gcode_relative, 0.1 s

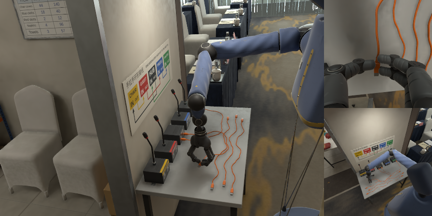R 663 170 62, 0 8 -100, -95 31 2, 5, tips 0 -17 159, 15 8 161, -15 12 160. Base. Camera 531 1491 1085, 21 -87 -45, -98 -18 -10

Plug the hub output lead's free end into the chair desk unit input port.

G91 G1 X4.4 Y4.5 Z-0.5 A0.2 B-0.1 C-4.3 S0.0
